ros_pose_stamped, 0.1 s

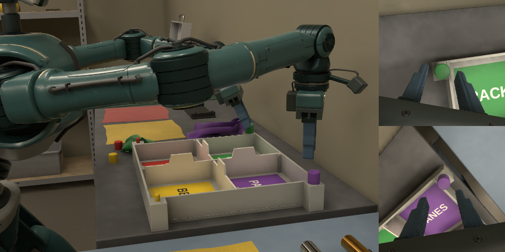R 594 -242 124, 0 1 -100, -49 -87 -1, 43. L 594 142 86, 39 -14 -91, -34 -94 0, 42. Base. Camera 203 -1032 401, 18 95 -25, 98 -20 -4
right_pose: {position: {x: 0.5941, y: -0.2422, z: 0.1241}, orientation: {x: -0.967, y: 0.253, z: 0.001, w: 0.006}}
right_gripper: {position: 0.0425}
left_pose: {position: {x: 0.5938, y: 0.1424, z: 0.0858}, orientation: {x: 0.962, y: -0.171, z: 0.210, w: 0.036}}
left_gripper: {position: 0.0417}
base: {forward: 0.0000, left: 0.0000, turn_left: 0.000}

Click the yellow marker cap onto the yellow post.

right_pose: {position: {x: 0.5710, y: -0.2103, z: 0.1231}, orientation: {x: -0.971, y: 0.238, z: 0.001, w: 0.005}}
left_pose: {position: {x: 0.5856, y: 0.1464, z: 0.1094}, orientation: {x: 0.962, y: -0.171, z: 0.210, w: 0.036}}
